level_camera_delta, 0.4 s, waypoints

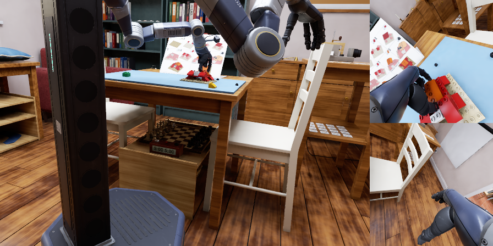R 358 -18 842, 0 100 0, 91 0 42, 96, tips 15 -12 123, 21 106 124, 4 106 125, -13 107 122, -28 104 102. L 112 132 1374, -6 100 1, -53 -2 -85, 38, tips 9 -12 124, 16 -84 125, 6 -45 63, -10 -43 56, -22 -42 51. Base. Camera 912, 2 30 96, 100 -5 0

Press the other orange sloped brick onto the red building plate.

R501500501500500500500 L499511500499500502485t507464491i503536490m500500500r500500500l500500500 B500500500
